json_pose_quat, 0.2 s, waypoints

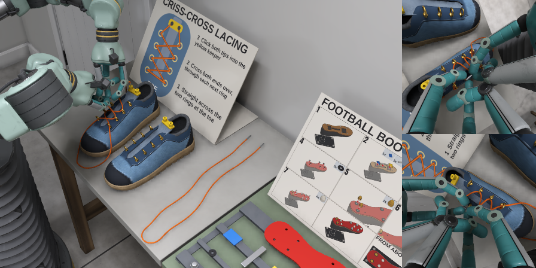R 490 41 127, 56 33 -76, -63 -41 -65, 7, tips 0 24 111, 5 0 144, -5 1 144. L 505 54 129, -16 -42 -89, -82 -44 36, 21, tips 0 -28 101, 12 -7 146, -12 -7 147. Base. Camera 423 -1027 1000, 22 68 -70, 95 -31 0
{"right": {"position": [0.490, 0.041, 0.127], "rotation": [0.301, -0.821, 0.451, -0.177], "gripper": 0.007, "thumb": [0.000, 0.024, 0.111], "index": [0.005, 0.000, 0.144], "middle": [-0.005, 0.001, 0.144]}, "left": {"position": [0.505, 0.054, 0.129], "rotation": [0.228, 0.849, -0.475, 0.031], "gripper": 0.021, "thumb": [0.000, -0.028, 0.101], "index": [0.012, -0.007, 0.146], "middle": [-0.012, -0.007, 0.147]}, "base": [0.000, 0.000, 0.000]}

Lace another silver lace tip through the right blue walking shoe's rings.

{"right": {"gripper": 0.016, "index": [-0.012, -0.003, 0.134], "middle": [0.012, -0.002, 0.133]}, "left": {"thumb": [0.000, -0.029, 0.103], "index": [0.013, -0.006, 0.146]}}
